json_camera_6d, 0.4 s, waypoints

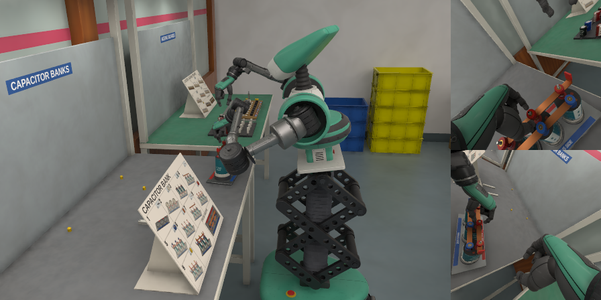R -7 -236 2034, 1 94 35, -86 18 -47, 17, tips 15 25 124, 15 69 126, 6 44 74, -10 40 66, -21 39 59. L -8 -42 1873, 5 89 45, 87 19 -46, 13, tips 15 -27 124, 16 -66 125, 6 -44 67, -10 -42 60, -22 -41 54. Base. Camera 784, -3 -93 -36
{"right": {"position": [-0.007, -0.236, 2.034], "rotation": [0.503, 0.294, -0.813, -0.864, 0.183, -0.468], "gripper": 0.017, "thumb": [0.015, 0.025, 0.124], "index": [0.015, 0.069, 0.126], "middle": [0.006, 0.044, 0.074], "ring": [-0.010, 0.040, 0.066], "little": [-0.021, 0.039, 0.059]}, "left": {"position": [-0.008, -0.042, 1.873], "rotation": [0.496, -0.418, 0.761, 0.867, 0.187, -0.463], "gripper": 0.013, "thumb": [0.015, -0.027, 0.124], "index": [0.016, -0.066, 0.125], "middle": [0.006, -0.044, 0.067], "ring": [-0.010, -0.042, 0.060], "little": [-0.022, -0.041, 0.054]}, "base": [0.000, 0.000, 0.000]}

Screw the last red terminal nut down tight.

{"right": {"position": [-0.007, -0.236, 2.034], "rotation": [0.503, 0.294, -0.813, -0.864, 0.183, -0.468], "gripper": 0.017, "thumb": [0.015, 0.024, 0.124], "index": [0.015, 0.068, 0.126], "middle": [0.006, 0.044, 0.074], "ring": [-0.010, 0.040, 0.066], "little": [-0.022, 0.040, 0.059]}, "left": {"position": [-0.007, -0.043, 1.874], "rotation": [0.498, -0.367, 0.786, 0.866, 0.167, -0.471], "gripper": 0.015, "thumb": [0.015, -0.027, 0.124], "index": [0.015, -0.068, 0.125], "middle": [0.006, -0.045, 0.072], "ring": [-0.010, -0.042, 0.064], "little": [-0.022, -0.041, 0.058]}, "base": [0.000, 0.000, 0.000]}
